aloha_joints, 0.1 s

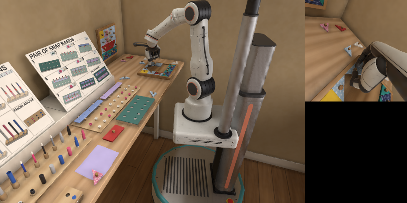R joints 48 6 117 -55 35 61, 395 -472 19, 1 -5 -100, 12 -99 5, 5, tips 24 46 155, 26 82 156, 9 62 99, -14 58 88, -30 57 79. Torso joints 390. Base. Camera 192 991 640, 10 -84 -54, -99 -12 0
[0.841, 0.112, 2.043, -0.965, 0.614, 1.067, 0.04, 0.024, 0.046, 0.155, 0.026, 0.082, 0.156, 0.009, 0.062, 0.099, -0.014, 0.058, 0.088, -0.030, 0.057, 0.079, 0.390, 0.000, 0.000, 0.000]

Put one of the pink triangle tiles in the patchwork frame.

[0.840, 0.111, 2.042, -0.962, 0.617, 1.063, 0.04, 0.024, 0.045, 0.155, 0.025, 0.084, 0.156, 0.009, 0.062, 0.099, -0.015, 0.058, 0.088, -0.030, 0.057, 0.079, 0.390, 0.000, 0.000, 0.000]
